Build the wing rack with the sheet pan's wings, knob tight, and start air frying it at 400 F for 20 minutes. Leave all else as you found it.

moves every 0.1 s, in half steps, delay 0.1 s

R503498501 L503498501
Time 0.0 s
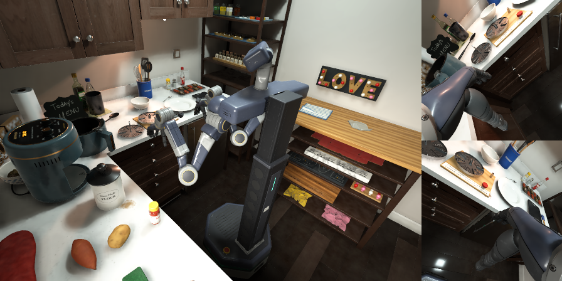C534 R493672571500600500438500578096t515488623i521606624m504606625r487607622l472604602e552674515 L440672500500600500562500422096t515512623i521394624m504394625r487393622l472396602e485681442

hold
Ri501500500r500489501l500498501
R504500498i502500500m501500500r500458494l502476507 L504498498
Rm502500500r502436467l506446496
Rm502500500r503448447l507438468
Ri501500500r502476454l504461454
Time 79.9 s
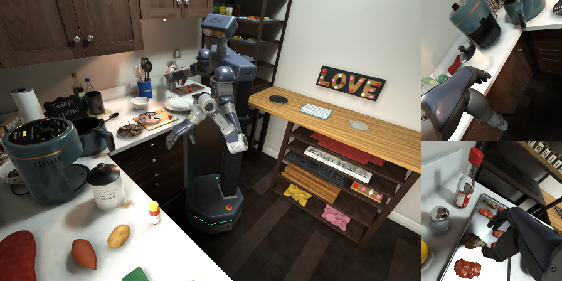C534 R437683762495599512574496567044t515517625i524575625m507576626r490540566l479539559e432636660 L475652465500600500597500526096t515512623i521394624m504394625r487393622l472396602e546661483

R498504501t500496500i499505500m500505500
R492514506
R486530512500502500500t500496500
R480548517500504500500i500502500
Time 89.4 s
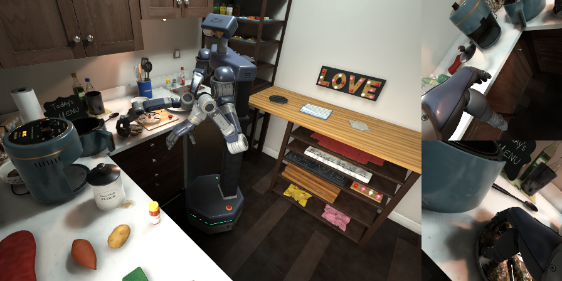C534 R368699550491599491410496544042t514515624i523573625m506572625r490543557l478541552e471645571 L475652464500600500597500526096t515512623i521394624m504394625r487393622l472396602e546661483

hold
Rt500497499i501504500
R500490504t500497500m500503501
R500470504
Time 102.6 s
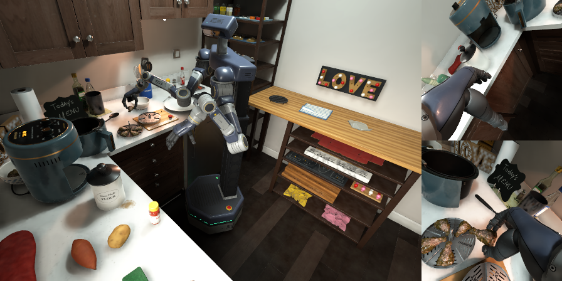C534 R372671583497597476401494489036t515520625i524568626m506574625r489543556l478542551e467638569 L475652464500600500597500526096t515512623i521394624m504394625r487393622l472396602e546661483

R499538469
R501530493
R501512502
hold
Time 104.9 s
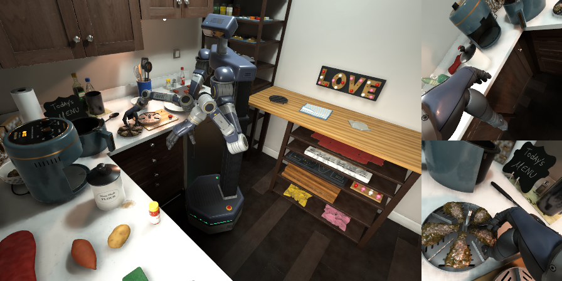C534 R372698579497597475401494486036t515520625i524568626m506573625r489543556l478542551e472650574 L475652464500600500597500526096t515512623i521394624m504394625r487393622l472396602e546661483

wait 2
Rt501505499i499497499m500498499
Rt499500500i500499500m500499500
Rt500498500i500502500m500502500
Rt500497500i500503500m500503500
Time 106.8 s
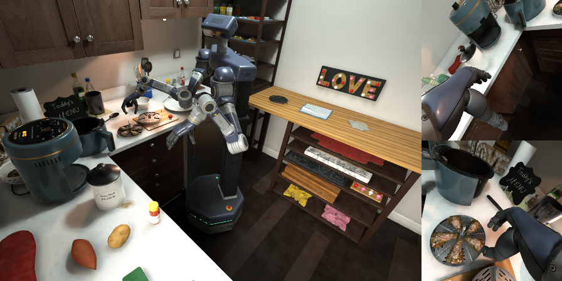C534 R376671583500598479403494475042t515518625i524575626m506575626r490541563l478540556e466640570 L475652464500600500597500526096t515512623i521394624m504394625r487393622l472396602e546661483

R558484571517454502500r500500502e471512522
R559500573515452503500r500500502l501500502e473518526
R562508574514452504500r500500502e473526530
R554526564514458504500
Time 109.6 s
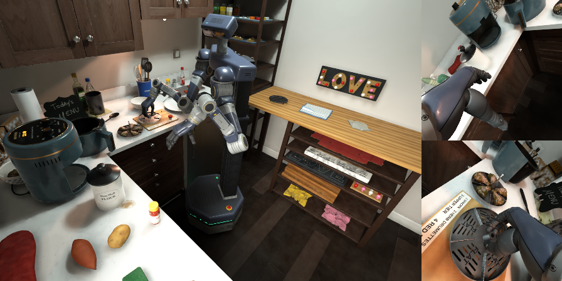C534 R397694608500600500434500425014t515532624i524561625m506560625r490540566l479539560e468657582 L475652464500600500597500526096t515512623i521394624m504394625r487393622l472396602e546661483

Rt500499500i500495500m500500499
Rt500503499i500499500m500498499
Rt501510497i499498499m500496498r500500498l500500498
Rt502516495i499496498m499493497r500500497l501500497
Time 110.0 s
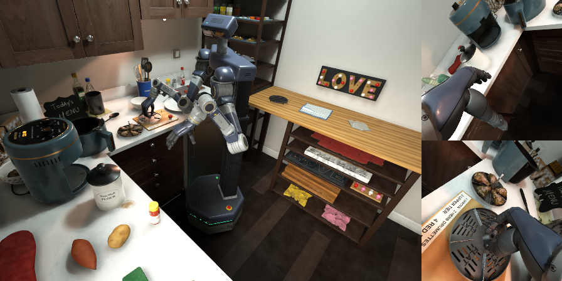C534 R397694608500600500434500425012t515532624i524559626m506558625r490540566l479539559e468657582 L475652464500600500597500526096t515512623i521394624m504394625r487393622l472396602e546661483

Rt501512497i499496498m499495498
Rm500494498r500500497l501501497
Ri499495498r500500497
Rl500500498
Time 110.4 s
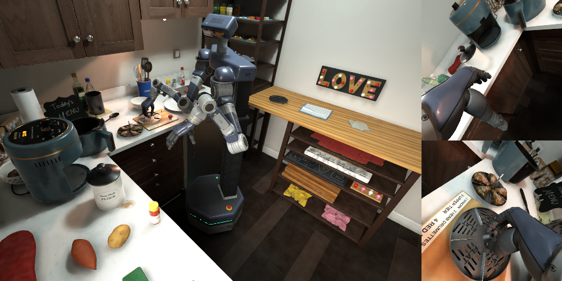C534 R397694608500600500434500425010t515533624i524559625m507558625r490540562l479540556e468657582 L475652464500600500597500526096t515512623i521394624m504394625r487393622l472396602e546661483

Rm499494497r500500497l500500498
Rt501512496l500500498
Rr500501497l500501498
R501496502i499494498l500501498
R501484502
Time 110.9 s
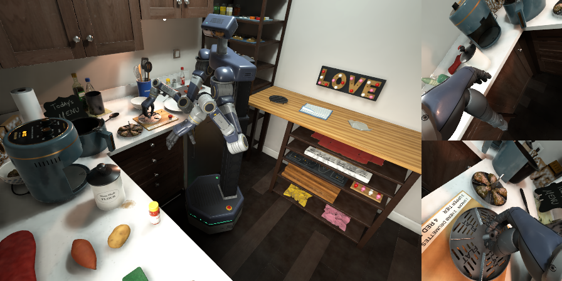C534 R397694608500600500434500425010t515534624i524559625m506557625r490541559l479540553e468657582 L475652464500600500597500526096t515512623i521394624m504394625r487393622l472396602e546661483

R501464502r500501498
R502440504i498494498l500501499
R500418500t501513496i498493498m500494497e469468489
R493408488t501514496m500493497r499501499e467456484
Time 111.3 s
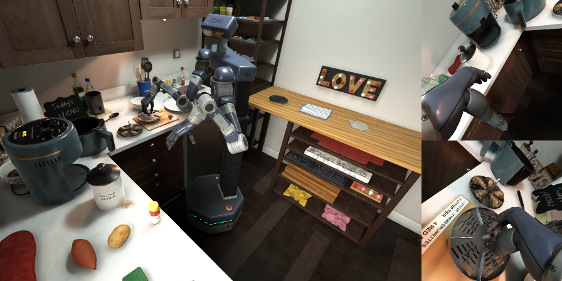C534 R397684608500600500434500425009t515534624i524559625m506557625r490542557l478541551e464653581 L475652464500600500597500526096t515512623i521394624m504394625r487393622l472396602e546661483

R486412469e474454480
R473442440i498492497r500501499e492464477
R459474415e509474475
R457492405e515480476
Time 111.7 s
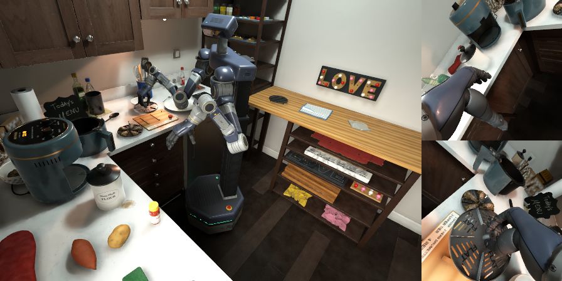C534 R392669598500600500434500425009t515534624i523559625m506557625r490542556l478542551e461645576 L475652464500600500597500526096t515512623i521394624m504394625r487393622l472396602e546661483

R457498405e512480480
R455500406e506480486
R455498406e501480488
R462504416e496484493
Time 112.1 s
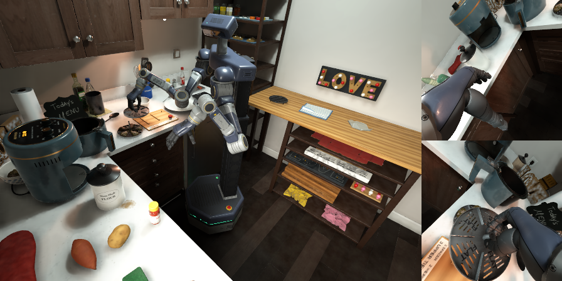C534 R381669576501600501434501425009t515534624i523559625m506557625r490543556l478542551e463641572 L475652464500600500597500526096t515512623i521394624m504394625r487393622l472396602e546661483

R469512433e495488496
R482522462
R494526489
R501518502
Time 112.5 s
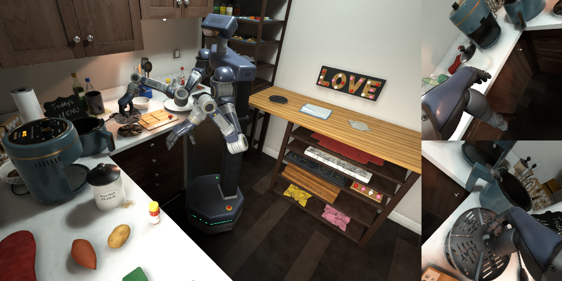C534 R375672563501600501434501425009t515534624i523559625m506557625r490543556l478542551e462640572 L475652464500600500597500526096t515512623i521394624m504394625r487393622l472396602e546661483

hold
Rt500514495
hold
R501500502
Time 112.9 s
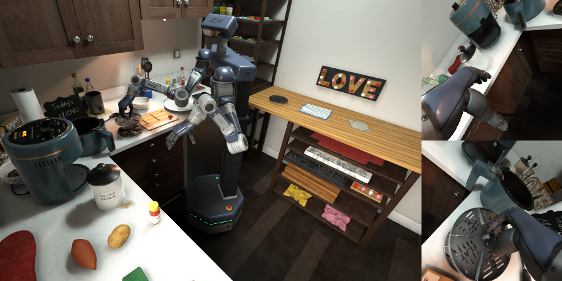C534 R375674563500600500434500425009t515534624i523559625m506557625r490543556l478542551e463641572 L475652464500600500597500526096t515512623i521394624m504394625r487393622l472396602e546661483

R499504503
R500506504
R500508504
R502508504
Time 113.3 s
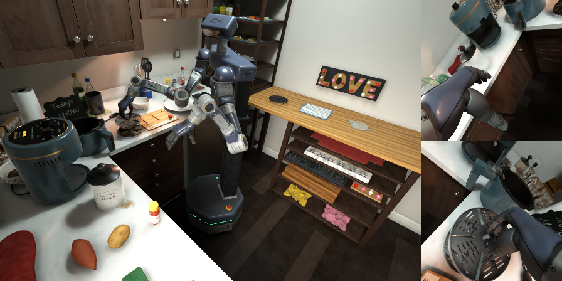C534 R375675563500600500434500425009t515534624i523559625m506557625r490543556l478542551e463641573 L475652464500600500597500526096t515512623i521394624m504394625r487393622l472396602e546661483

R502508504
R501506502t499514495i499492497
hold
hold
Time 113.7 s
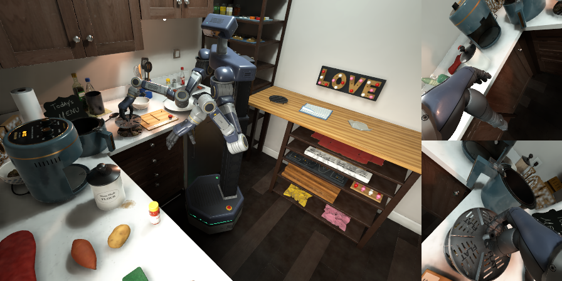C534 R375677563500600500434500425009t515534624i523559625m506557625r490543556l478542551e463642573 L475652464500600500597500526096t515512623i521394624m504394625r487393622l472396602e546661483

R504500503
R504512503
R502526504
R501536502
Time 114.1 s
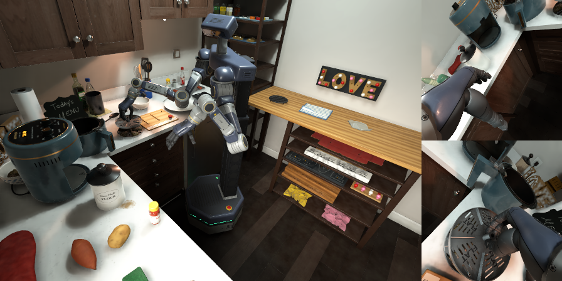C534 R375680563500600500434500425009t514534624i523559625m506557625r490543556l478542551e464644574 L475652464500600500597500526096t515512623i521394624m504394625r487393622l472396602e546661483

R502540504
R502532504
R502520504e503504501
R501508502
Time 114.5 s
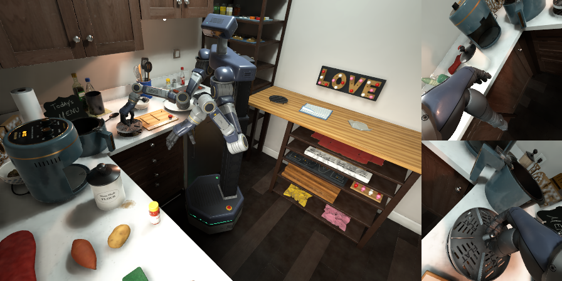C534 R375688564500600500434500425009t514534624i523559625m506557625r490543556l478542551e465647575 L475652464500600500597500526096t515512623i521394624m504394625r487393622l472396602e546661483

R503500501
hold
hold
Rt501510497i499495498m500495497
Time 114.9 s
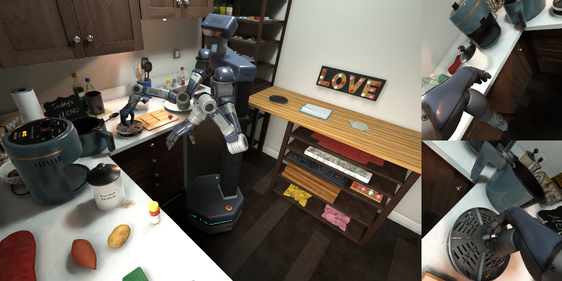C534 R375688563500600500434500425009t514534624i523559625m506557625r490543556l478542551e465647575 L475652464500600500597500526096t515512623i521394624m504394625r487393622l472396602e546661483

Rt500503499i500498499m500498499
Rt500499500i500501500m500501500
Rt500498500i500502500m500502500
Rt500497500i500503500m500504500
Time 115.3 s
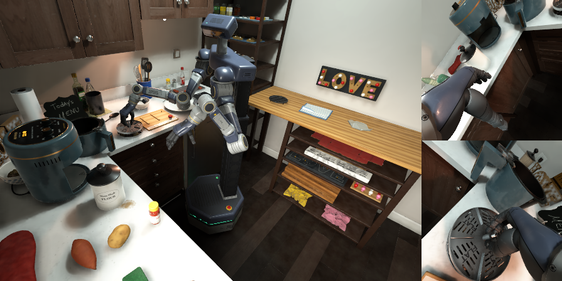C534 R375688563500600500434500425012t513532624i524560625m506558625r490543556l478542551e465647575 L475652464500600500597500526096t515512623i521394624m504394625r487393622l472396602e546661483

Rt500496500i500504500m500504500
Rt501495500i500505500m500508500r500500503l501498502
Ri500505500r500499503l501497503
Rr500498507l500499504
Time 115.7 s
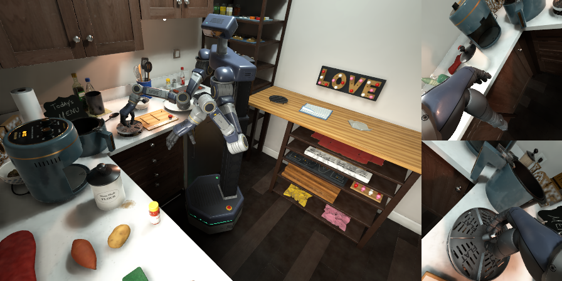C534 R375688563500600500434500425022t514528624i524565625m506564625r490542557l478541552e465647575 L475652464500600500597500526096t515512623i521394624m504394625r487393622l472396602e546661483

Rr500499504l500499503
Rl500500502
Rr500500502l500500502
R502496504
R502482504r500500502l500500502
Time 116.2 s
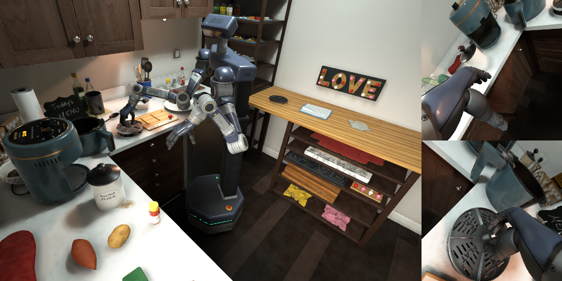C534 R375688563500600500434500425026t514526624i524567625m506567625r490541563l478539556e465647575 L475652464500600500597500526096t515512623i521394624m504394625r487393622l472396602e546661483

R502460504r500500502
R501432506l501500502
R503416519498502501500r500500502e486464487
R505426552500516500500r500499501e492472489
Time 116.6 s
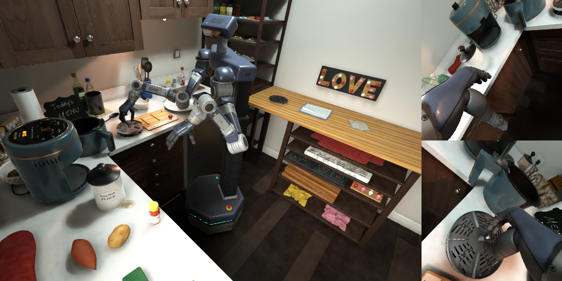C534 R375677564500600500433500425026t514526624i524567625m506567625r490541565l479539558e463642573 L475652464500600500597500526096t515512623i521394624m504394625r487393622l472396602e546661483

R508450584500532500500l500500501e499490494
R511476605500542500500e501506502
R511492614499544498500e499512507
R508500618499544498500e494512510
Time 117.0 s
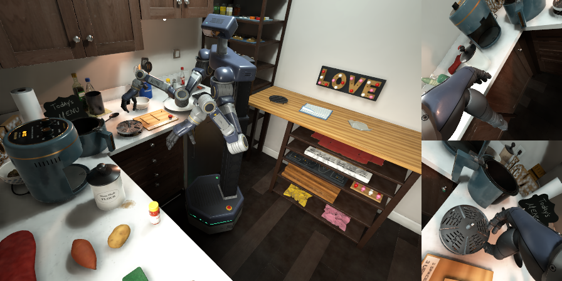C534 R377668583499600500417499445026t514526624i524567625m506567625r490540566l479539559e463642573 L475652464500600500597500526096t515512623i521394624m504394625r487393622l472396602e546661483

R508500618500544500500e490510512
R511500619500544500500e487508514
R513500618500546500500e481506515
R513500618502546499500e477504517
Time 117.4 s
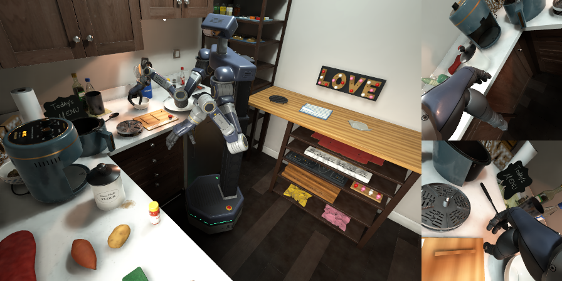C534 R379668609499600499403499476026t514526624i524567625m506567625r490540566l479539559e460643576 L475652464500600500597500526096t515512623i521394624m504394625r487393622l472396602e546661483

R514500617502544499500e474502519
R516500616500544500500e470500520
R519500617500546500500e468498521
R522500615500546500500e467498524
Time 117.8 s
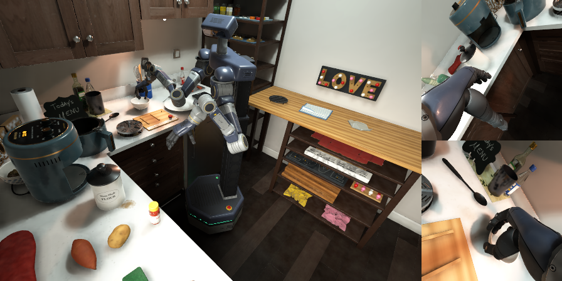C534 R383668635499600499401500511026t514526624i524567625m506567625r490540566l479539559e453643581 L475652464500600500597500526096t515512623i521394624m504394625r487393622l472396602e546661483

R527500615500546500500e467498527
R530500613502548499500e467498531
R535500613502548499500e467496531
R540500610500548500500
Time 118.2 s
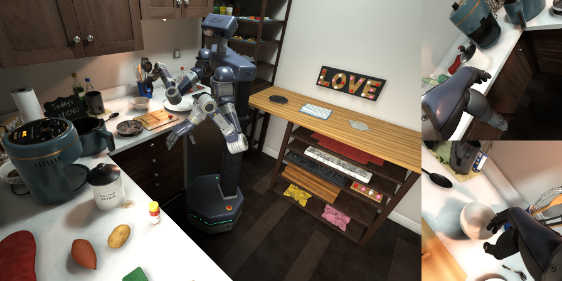C534 R389668660500600500411500546026t514526624i524567625m506567625r490540566l479539559e445642588 L475652464500600500597500526096t515512623i521394624m504394625r487393622l472396602e546661483

R546500609500548500500
R550500607502548499500
R554500605502548499500e466492543
R556500602500548500500e465490546
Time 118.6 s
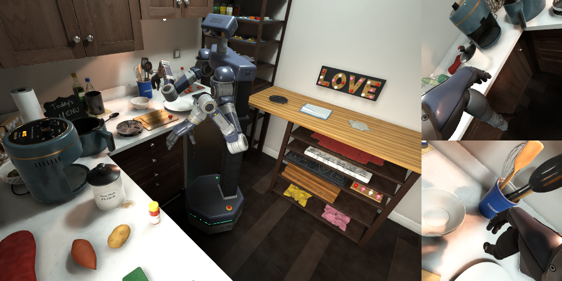C534 R399668684500600500434500575026t514526624i524567625m506567625r490540566l479539559e437641598 L475652464500600500597500526096t515512623i521394624m504394625r487393622l472396602e546661483

R561500599501548502500e468492551
R566500599502548499500e471494556
R567500596502548499500e474492561
R569500595500548500500e476492565
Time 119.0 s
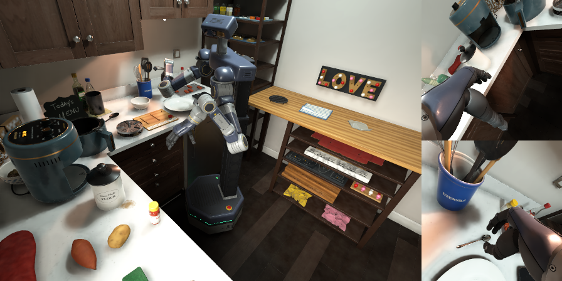C534 R413669706500600500467500594026t514526624i524567625m506567625r490540566l479539559e430639611 L475652464500600500597500526096t515512623i521394624m504394625r487393622l472396602e546661483

R572500593500548500500e477492571
R574500592502548499500e481492571
R575500589502546499500e487490577
R576500589500546500500e491490582
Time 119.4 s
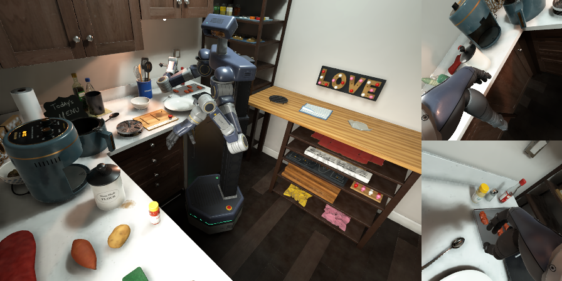C534 R429669726500600500503500600026t514526624i524567625m506567625r490540566l479539559e426637628 L475652465500600500597500526096t515512623i521394624m504394625r487393622l472396602e546661483

R578500588500548500500e496490586
R577500586502548499500e504490588
R578500583502546499500e511492589
R576506580500548500500e518492590
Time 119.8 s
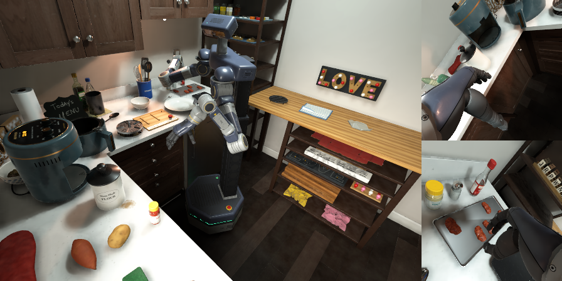C534 R447669745500600500539500592026t514526624i524567625m506567625r490540566l479539559e427634648 L475652465500600500597500526096t515512623i521394624m504394625r487393622l472396602e546661483

R567516571500546500500e525498582
R548542552502528499500e525514552
R529568530502512499500e523528526
R513562511
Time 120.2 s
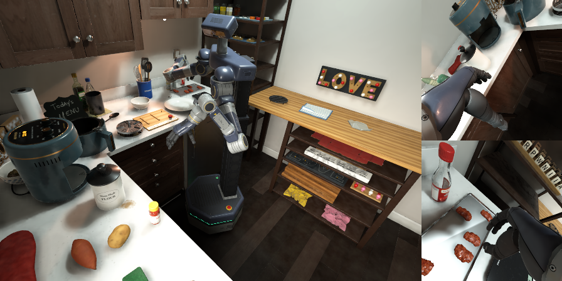C534 R460676759501600500562500578026t514526624i524567625m506567625r490540566l479539559e433636661 L475652465500600500597500526096t515512623i521394624m504394625r487393622l472396602e546661483

R504542500
R501520497
R502506499
hold
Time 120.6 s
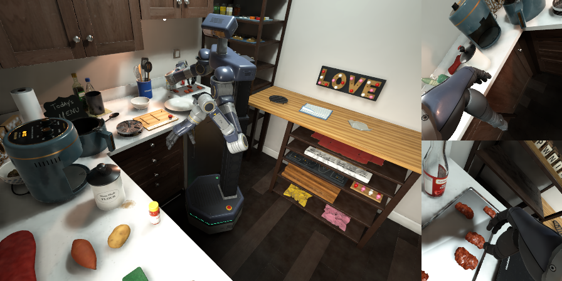C534 R460684759501600500563499578026t514526624i524567625m506567625r490540566l479539559e434639661 L475652465500600500597500526096t515512623i521394624m504394625r487393622l472396602e546661483

hold
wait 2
R501498497
hold
R503500496
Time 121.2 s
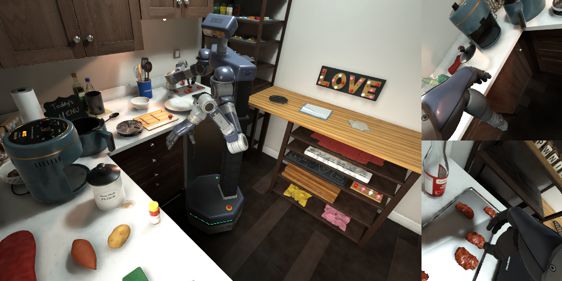C534 R460684759501600500563499578026t514526624i524567625m506567625r490540566l479539559e434639661 L475652465500600500597500526096t515512623i521394624m504394625r487393622l472396602e546661483

hold
hold
hold
R498510505t501491500i500510500m500510500
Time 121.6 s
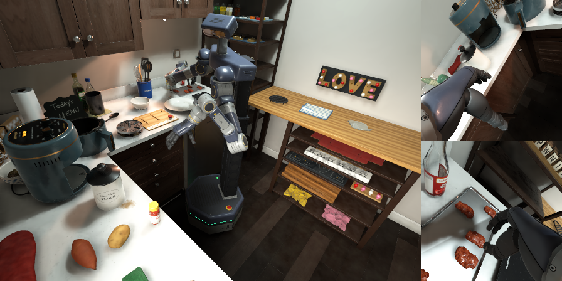C534 R460684759501600500563499578026t514526624i524567625m506567625r490540566l479539559e434640660 L475652465500600500597500526096t515512623i521394624m504394625r487393622l472396602e546661483

R494524510t501490500
R490540512
R489554513
R494554510
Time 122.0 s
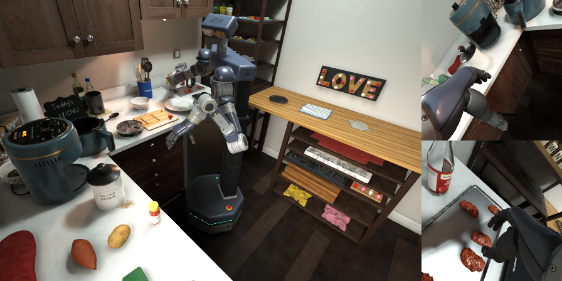C534 R458693761501600500563499578045t515517624i524577625m506577625r490540566l479539559e437643662 L475652465500600500597500526096t515512623i521394624m504394625r487393622l472396602e546661483

R499546503
R502532499501500502500e504508498
R504520498
R502508499
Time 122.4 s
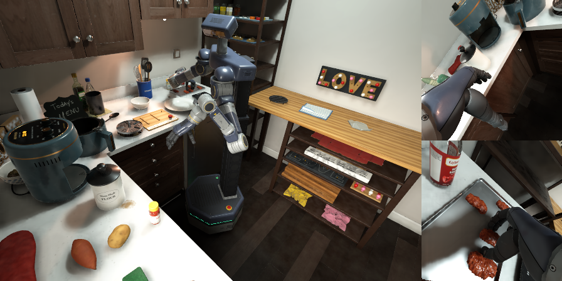C534 R458700762500600501563499578046t515516624i524577625m506577625r490540566l479539559e438645662 L475652465500600500597500526096t515512623i521394624m504394625r487393622l472396602e546661483

hold
Rt500500501
hold
Rt500504501i500497501m500497501
Rt500505500i500496500m500496500
Ri500495500m500495500
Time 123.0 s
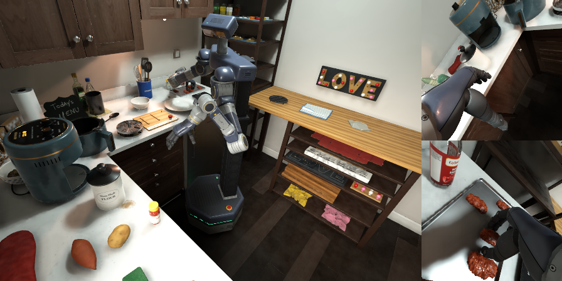C534 R458700762500600501563500578044t515517625i524576625m506576625r490540566l479539559e438645662 L475652464500600500597500526096t515512623i521394624m504394625r487393622l472396602e546661483

Rt500506500i500494500m500495500
Rm500495500
Ri500495500m500495500
Rt500506500i500495500m500495500
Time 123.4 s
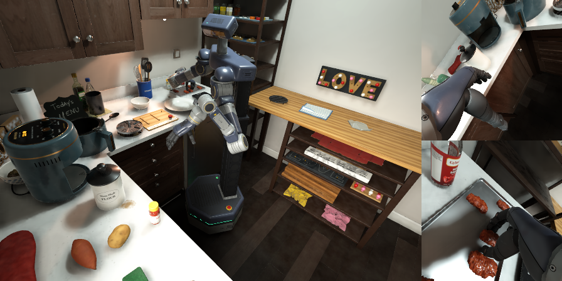C534 R457700762500600500563500578036t515519625i524570626m506570625r490540566l479539559e438645662 L475652464500600500597500526096t515512623i521394624m504394625r487393622l472396602e546661483

Rt500507499i500495500m500495500
Rt500503499i500495500m501500500
Ri500495500m500501500
Rt500505499i500499499m500498499
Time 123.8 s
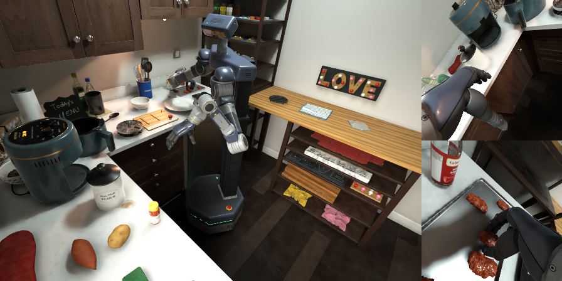C534 R457700762500600501563500578032t515519625i524564626m506567625r490540566l479539559e438645662 L475652464500600500597500526096t515512623i521394624m504394625r487393622l472396602e546661483

Rt501511499i499498499m500495499r500501499l500500499
Rt501514498i499497499m500494498r500500497l501500497
hold
Rr500500497
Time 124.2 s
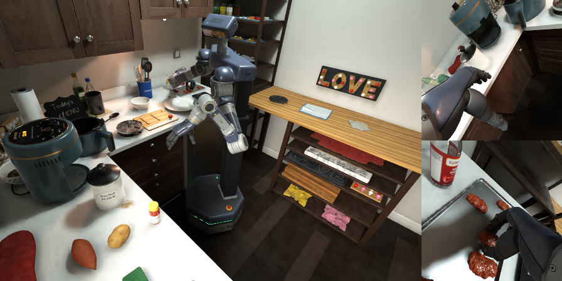C534 R457700762500600501563500578030t515520625i524564625m506566625r490540564l479539558e438645662 L475652464500600500597500526096t515512623i521394624m504394625r487393622l472396602e546661483

Rr500500497l500500498
Rl500500498
Rr500500497l500500498
R503504501i500496499r500500497l500501498
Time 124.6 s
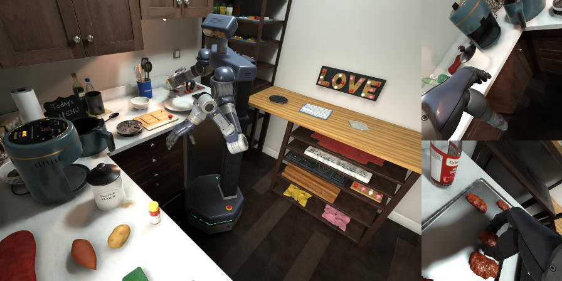C534 R457700762500600501563500578029t515521624i524564625m506566625r491540561l479539555e438645662 L475652464500600500597500526096t515512623i521394624m504394625r487393622l472396602e546661483

R503488501
R503466501r499501498l500501498
R503434501
R501408497t501508499i499497499m500496499l500501498
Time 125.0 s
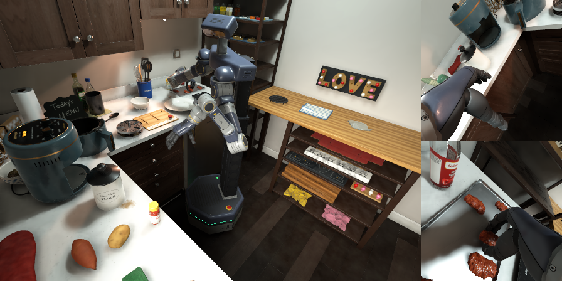C534 R458695762500600500563500578029t515521624i524564625m506566625r490540558l479541553e436642662 L475652465500600500597500526096t515512623i521394624m504394625r487393622l472396602e546661482

R494394489r500502499l500501499e474452498
R486394478500498500500e470450486
R467420454500484500500r500501500e468468456
R446452429500470500500
